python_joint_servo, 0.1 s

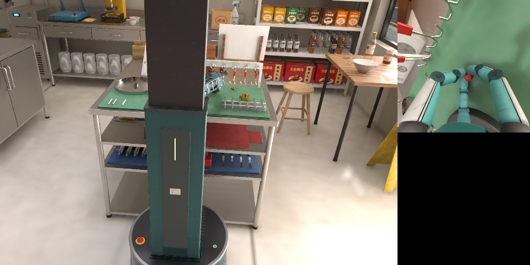R joints 25 10 78 76 -35 100, 601 -119 834, 64 10 -76, -75 -12 -64, 10, tips 0 -5 151, 14 8 152, -15 9 151. Torso joints 705. Base. Camera -1229 -133 1558, 87 4 -49, 6 -100 4
arm.servo_j([0.442, 0.176, 1.357, 1.325, -0.615, 1.751])
arm.gripper.move(0.010)
arm.move_thumb(0.000, -0.005, 0.151)
arm.move_index(0.014, 0.008, 0.152)
arm.move_middle(-0.015, 0.009, 0.151)
torso.move(0.705)
base.move(0.000, 0.000, 0.000)

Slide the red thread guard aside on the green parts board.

arm.servo_j([0.539, 0.161, 1.377, 1.342, -0.711, 1.725])
arm.gripper.move(0.000)
arm.move_thumb(0.000, -0.004, 0.150)
arm.move_index(0.009, 0.006, 0.150)
arm.move_middle(-0.011, 0.006, 0.150)
